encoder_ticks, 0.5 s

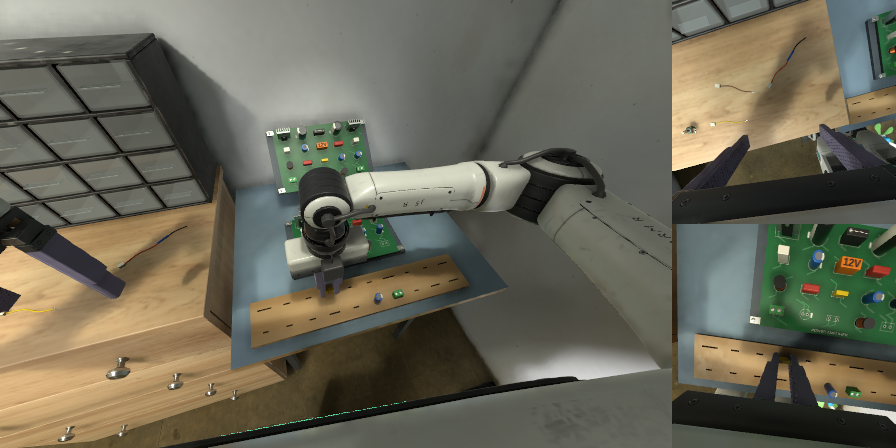R joints 79 19 -88 111 -100 92 84, 358 -26 881, 0 0 -100, 13 -99 0, 18. L joints 88 80 -66 125 -77 108 -133, 330 350 1036, 0 0 -100, 0 -100 0, 128. Torso joints 366. Base. Head -8 49. Camera 147 -11 1332, 65 -9 -75, -14 -99 0
2948,2270,1042,3309,907,3092,3000,18,3050,2959,1299,3470,1170,3281,531,128,366,0,0,2048,1957,2605

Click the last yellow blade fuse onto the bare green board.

2978,2327,1074,3229,945,3104,2862,0,3050,2959,1299,3469,1170,3280,531,128,366,0,0,2048,1957,2604
